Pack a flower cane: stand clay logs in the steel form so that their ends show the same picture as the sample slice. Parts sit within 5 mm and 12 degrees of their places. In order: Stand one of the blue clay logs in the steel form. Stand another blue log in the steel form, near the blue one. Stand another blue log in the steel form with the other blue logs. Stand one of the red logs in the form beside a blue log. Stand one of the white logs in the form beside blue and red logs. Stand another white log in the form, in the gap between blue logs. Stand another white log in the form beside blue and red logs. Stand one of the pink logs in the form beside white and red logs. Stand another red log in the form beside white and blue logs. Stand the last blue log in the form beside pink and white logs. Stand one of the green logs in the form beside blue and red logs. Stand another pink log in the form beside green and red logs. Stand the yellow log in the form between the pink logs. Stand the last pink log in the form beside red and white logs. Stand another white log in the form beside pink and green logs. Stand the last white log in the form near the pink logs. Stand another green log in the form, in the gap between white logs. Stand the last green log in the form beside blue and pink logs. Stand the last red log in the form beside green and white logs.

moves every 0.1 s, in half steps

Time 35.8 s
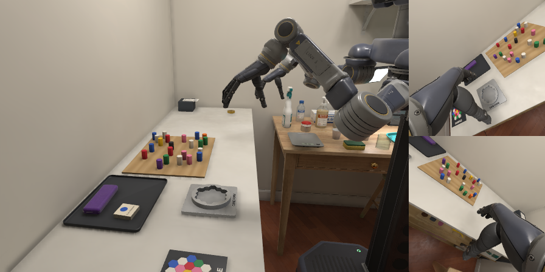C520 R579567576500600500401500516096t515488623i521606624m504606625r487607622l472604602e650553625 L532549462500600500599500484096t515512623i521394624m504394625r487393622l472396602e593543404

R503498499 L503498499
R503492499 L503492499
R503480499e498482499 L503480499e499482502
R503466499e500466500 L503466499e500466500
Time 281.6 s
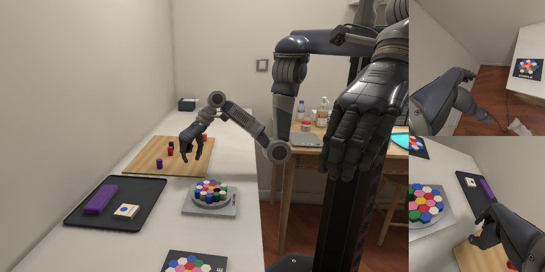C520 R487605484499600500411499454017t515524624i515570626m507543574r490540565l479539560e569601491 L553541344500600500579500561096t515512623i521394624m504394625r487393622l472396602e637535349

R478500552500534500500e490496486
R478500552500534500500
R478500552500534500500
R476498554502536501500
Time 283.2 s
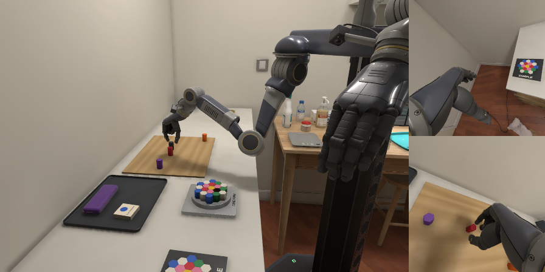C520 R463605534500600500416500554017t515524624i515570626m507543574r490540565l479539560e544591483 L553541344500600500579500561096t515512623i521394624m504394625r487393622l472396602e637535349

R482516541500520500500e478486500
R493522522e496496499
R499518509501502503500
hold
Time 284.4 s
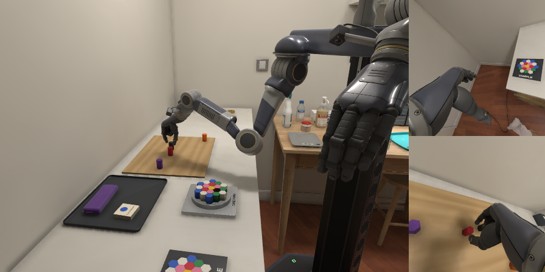C520 R462609538500600500420500559017t515524624i515570626m507543574r490540565l479539560e542590484 L553541344500600500579500561096t515512623i521394624m504394625r487393622l472396602e637535349

hold
R501508503500504500500t500499500i500501500
R498518503500508500500
R499524502500508500500
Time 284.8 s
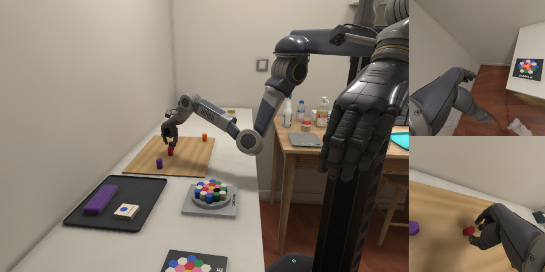C520 R461612538500600500422500562019t515524624i515570626m507543574r490540565l479539560e542590484 L553541344500600500579500561096t515512623i521394624m504394625r487393622l472396602e637535349

R502524501
R502520501500502500500
R502514501
R502508501
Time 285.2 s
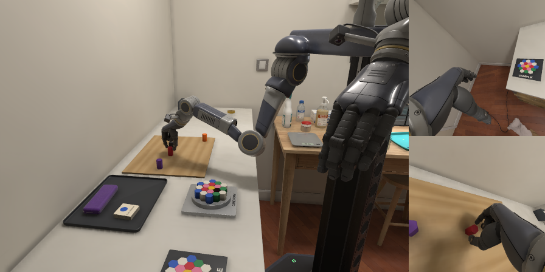C520 R461616538500600500423500564019t515524624i515571626m507543574r490540565l479539560e544591484 L553541344500600500579500561096t515512623i521394624m504394625r487393622l472396602e637535349

hold
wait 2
Rt500505500i500493500
hold
Rt500505500i501492499
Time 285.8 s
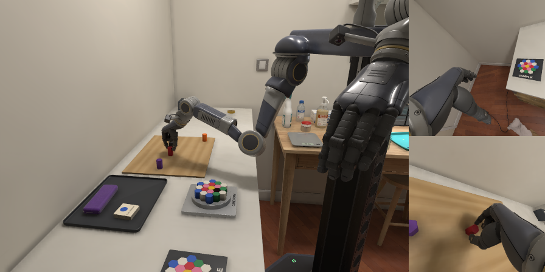C520 R461616538500600500423500564013t515527624i515566626m507543574r490540565l479539560e544591484 L553541344500600500579500561096t515512623i521394624m504394625r487393622l472396602e637535349

Rt500505500i501492499
hold
Rt500503499i500497499
Rt501507498i501493498m500500498r500501499l500500498
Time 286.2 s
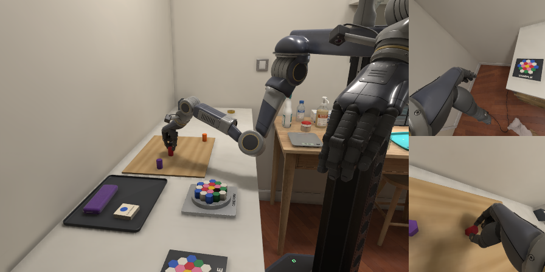C520 R461616538500600500423500564010t515528625i516562626m507543574r490540565l479539560e544591484 L553541344500600500579500561096t515512623i521394624m504394625r487393622l472396602e637535349

Rt501512496i502489496m500500497r500500497l501500497
R502490501m500500497
R502472501t501512497i502488497m500500497r500500497l501501497
R503450499m500500497r500500497
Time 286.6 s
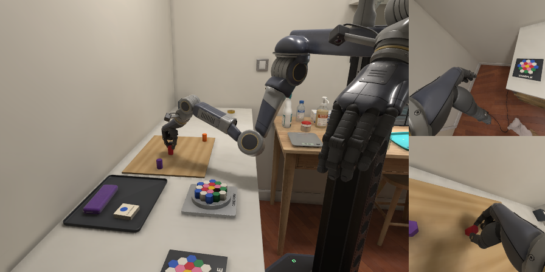C520 R461614538500600500423500564008t516530624i516562625m507543571r490540562l479540556e543591484 L553541344500600500579500561096t515512623i521394624m504394625r487393622l472396602e637535349

R503434499500496500500m500500497l500500498
R511434483500490500500i501488496m500500497r500500497l500500498
R526452453500484500500
R540472425500478500500m500500497r500501497l500501498
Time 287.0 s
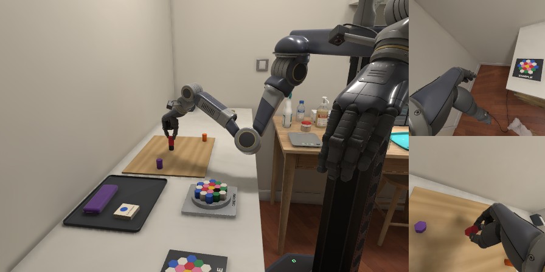C520 R464601533499600500419499558008t516529624i516561626m507543567r490540559l479540554e541589482 L553541344500600500579500561096t515512623i521394624m504394625r487393622l472396602e637535349

R546488415500474500500e554522480
R548496412498472499500m500500497l500501498
R548500409498470499500m500501498r500501499
R548502409498470499500
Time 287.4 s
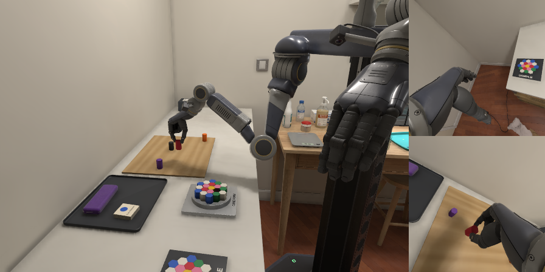C520 R474599513499600500408499540009t515529624i516561626m507544564r490541557l478541552e555595480 L553541344500600500579500561096t515512623i521394624m504394625r487393622l472396602e637535349

R549502410498468499500
R549500410498468499500m500501499r499501499
R548500409498468499500
R548500409499466497500
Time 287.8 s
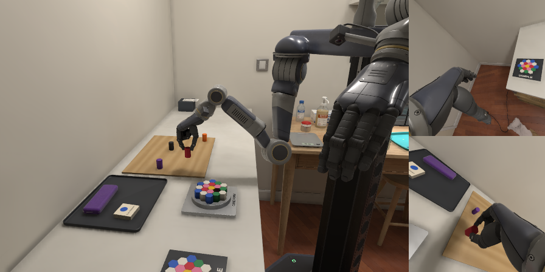C520 R484599493499600500401499517009t515529624i516561625m507545563r490542556l478541551e568599484 L553541344500600500579500561096t515512623i521394624m504394625r487393622l472396602e637535349

R548500409500466500500
R548500409498468499500
R548500409498468499500
R547500411498470499500
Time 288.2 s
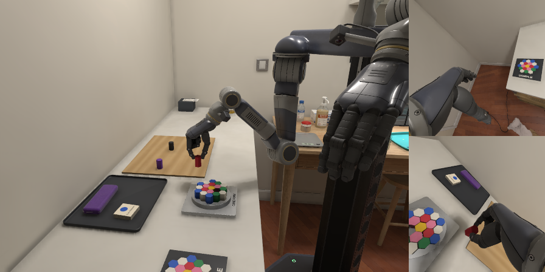C520 R495599473499600500400499492009t515530624i516561625m507545563r490542556l478541551e575602490 L553541344500600500579500561096t515512623i521394624m504394625r487393622l472396602e637535349

R548502412498472499500
R547500414498472499500
R544500419500474500500
R537500429500480500500
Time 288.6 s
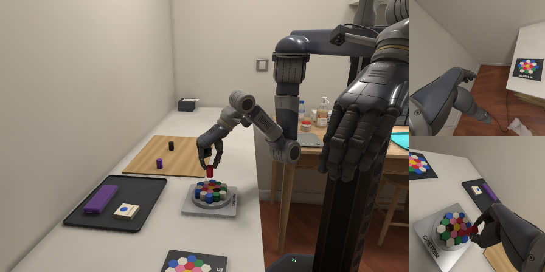C520 R505600454499600500404500471009t515529624i515561625m507545563r490542556l478541551e577602491 L553541344500600500579500561096t515512623i521394624m504394625r487393622l472396602e637535349

R531504442498486499500
R521510461498490499500
R510518481
R505516496
